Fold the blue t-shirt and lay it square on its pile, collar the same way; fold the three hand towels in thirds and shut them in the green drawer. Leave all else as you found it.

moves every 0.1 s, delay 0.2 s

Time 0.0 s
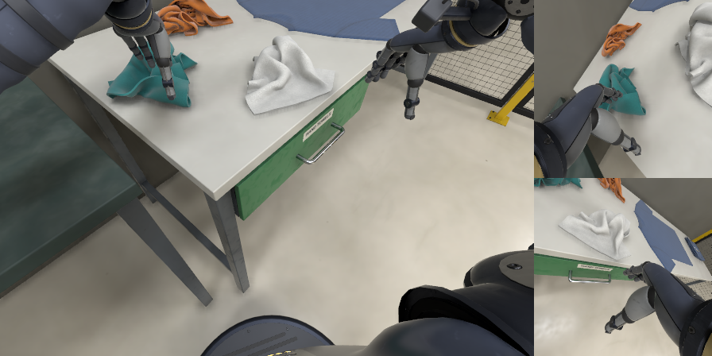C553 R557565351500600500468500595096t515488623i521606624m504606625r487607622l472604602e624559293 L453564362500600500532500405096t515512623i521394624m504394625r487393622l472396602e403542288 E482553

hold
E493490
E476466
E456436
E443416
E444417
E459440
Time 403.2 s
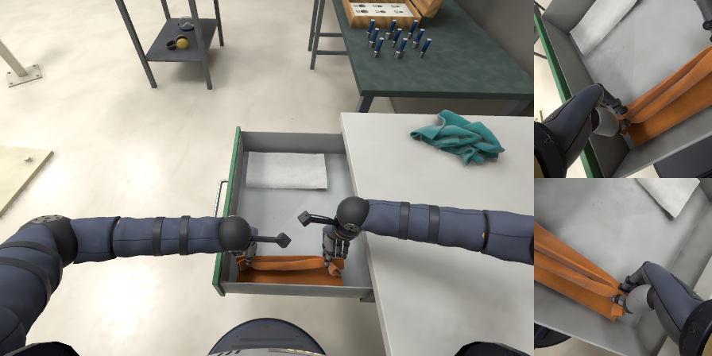C554 R543671307498582443504557582000t522536625i521553627m503547624r487547621l473549610e613587283 L489671307498593463491463407002t513465625i522449626m508446626r487451623l472451610e409600290 E500554

R500503504 L500503505e501497503
R501504504499500500500 L499503505
R500504504 L499503504
R500503504 L500503504
R501503504 L500503505
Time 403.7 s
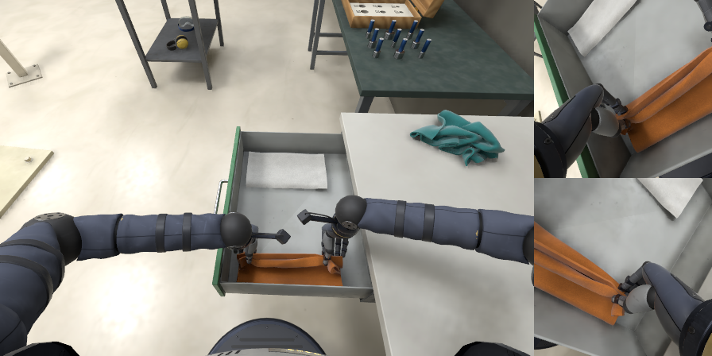C554 R543674309498581442504558581000t522536625i521553627m503547624r487547621l473549610e611588284 L489674310498593463491463408002t513465625i522449626m508447626r487451623l472451610e410599291 E500554

R501503504 L500503505
R501503505 L500503505
R501503505 L500503505
R500503504 L499503505499500500500
R500503504 L499502505
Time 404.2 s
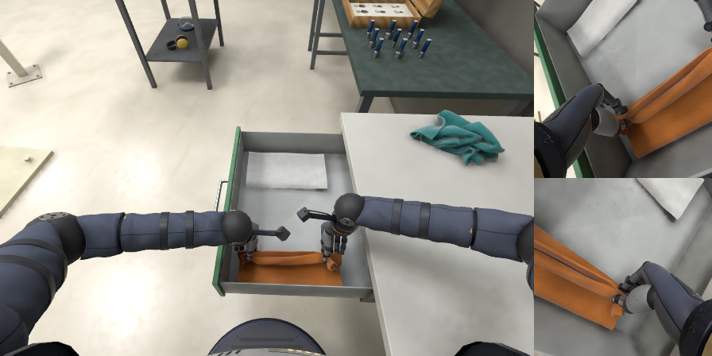C554 R543675311498581442504558581000t522536625i521553627m503547624r487547621l473549610e610589285 L489675313498593463491463408002t513465625i522449626m508447626r487451623l472451610e411600291 E500554

R501503504499500500500 L500502505
R501502504 L500503505
R501502505 L500503505
R501503505 L500502505
R500503505 L500502505
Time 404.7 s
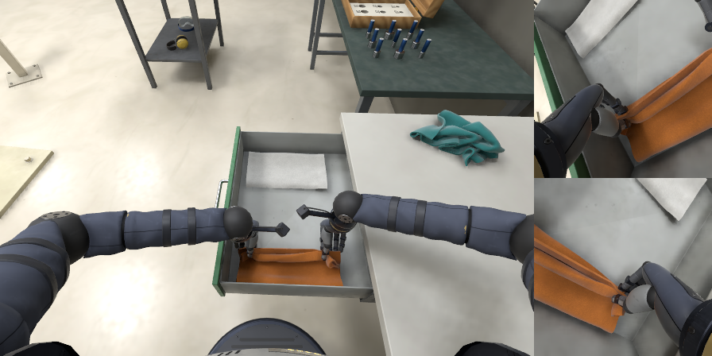C554 R543677313498581441503559581000t522536625i521553627m503547624r487547621l473549610e609590286 L489677315498592462491462408002t513465625i522449626m508447626r487451623l472451610e412600291 E500554

R500502505 L500502505
R501502505 L499502506
R501502505 L499502506
R501502505499500500500 L500502505499500500500
R501502505 L500502505
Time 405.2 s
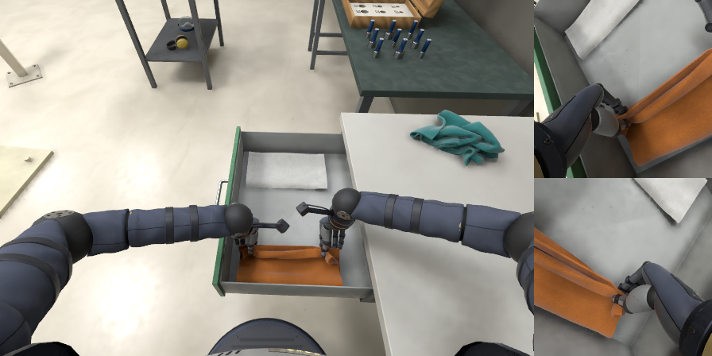C554 R544678316498581441503559581000t522536625i521553627m503547624r487547621l473549610e607590287 L489678318499592462491462408002t513465625i522449626m508447626r487451623l472451610e413600292 E500554

R501503505 L500502505
R501503505 L500502505
hold
R500500501 L499501502
hold
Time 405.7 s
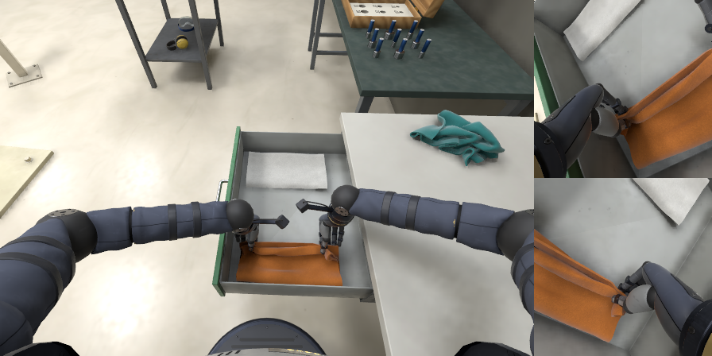C554 R544680319498580441503559580000t522536625i521553627m503547624r487547621l473549610e606591288 L490679321499592461491461408002t513465625i522449626m508447626r487451623l472451610e414600293 E500554

hold
hold
R501500503501500500500 L500499502501500500500
R501499506502500500500t498535482i498479490m501496496r500503501l499503500 L500498505502500500500t506464483i497519491m497511494r500499499l500498500
R501498509504500500500t495516493i500498498m501507499r500508500l498509501 L500498509503500500500t503484493i499503497m497500497r499490500l499491501
R501498512505500500500t493496498i500510499m500514500r499518501l498520501 L500499511504500500500t502504499i499488500m498489499r500486500l499485500
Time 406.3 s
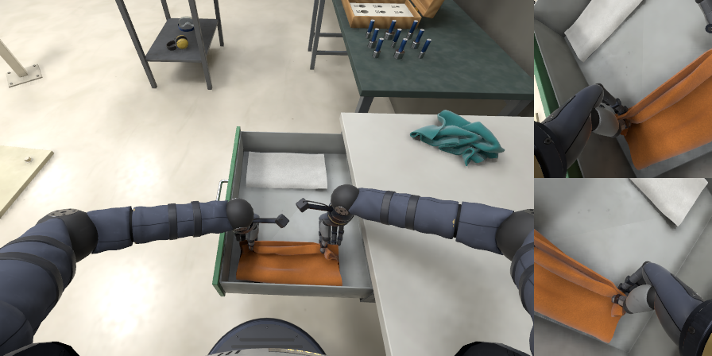C554 R544680320498581442503559581000t522536625i521553627m503547624r487547621l473549610e606591288 L490679322499593462491462408002t513465625i522449626m507446626r487451623l472451610e415600293 E500554

R501499512505500500500t493489500i500512499m501517501r500514500l500515500 L500499512504500500500t502509500i499485500m499488499r500483500l500483500e502497504
R500499512504500500500t492486501i499511498m500515501r501508499 L500499513504500500500t502511500i499485499m499489499r501489499l501490499e502496505
R500499512504500500500t495489501i500507499r501506500l502505499 L501499513504500500500t501509500l501493499
R500499512504500500500t499497500i500502500m500502500r500505500 L501499512504500500500t500502500i500498499m500498500r500499499
R500498511504500500500t501501500i500499500 L501497512504500500500
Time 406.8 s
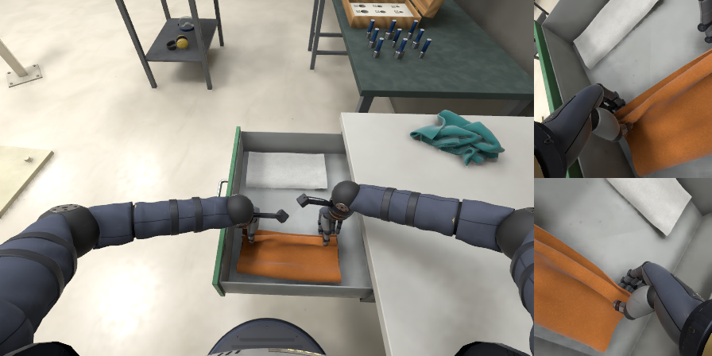C554 R544679326498586448503552586027t515526625i521568625m504568625r488563621l472567610e605590288 L490679329499595469491469405026t515474624i521432625m504433625r487432622l472433609e415599294 E500554

R500496511504500499500i500498500 L501496512504500500500t500494499i500501500m501500500r500503500l500502500
R500494512503500499500m500499500 L501495511503500499500t500489498i500503500m500501500
R500493512503500500500e499494505 L501493511503500499500t501484496i500506499m500502499
R501492511503500500500 L500491511503500500500t501488497
R501491509503500500500 L501490509503500500500t499509502i500499501m500500501r500498500l500498500
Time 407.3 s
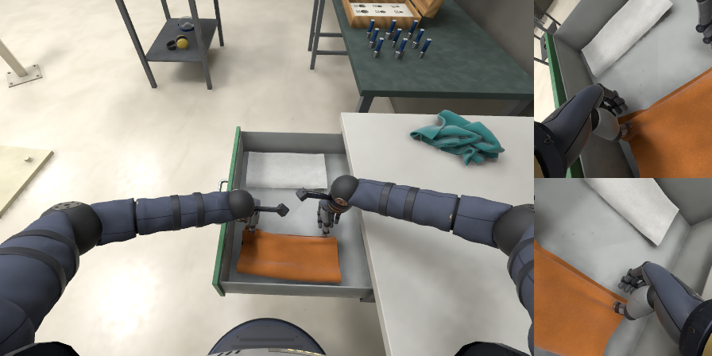C554 R544677334498589455504545589027t515526625i521567625m504568625r487568622l473570610e604589290 L490677336499597476491476403017t516465622i521434625m504432625r487435621l472432609e416598296 E500554

R500490506503500500500 L501490506503500500500
R500490505502500500500 L500491504502500500500t499512503r500498500
R500490504501500500500 L500490504502500500500
R500489504501500500500 L500490504
R500489503502500500500 L500489503501500500500
